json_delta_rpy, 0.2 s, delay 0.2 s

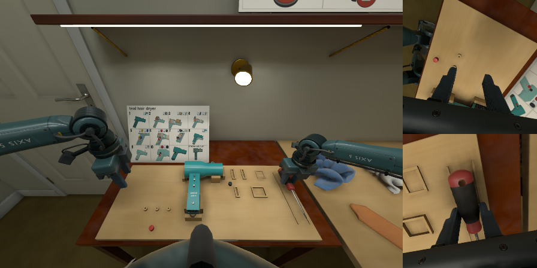R 444 -368 781, 0 0 -100, -1 -100 0, 31. L 372 248 914, 0 -1 -100, 98 20 0, 44. Base. Head 0 38. Camera 116 0 1290, 79 0 -61, 0 -100 0

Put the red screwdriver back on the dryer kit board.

{"right": {"position": {"x": -0.1, "y": 0.9, "z": -0.3}, "grip": 0.00}}
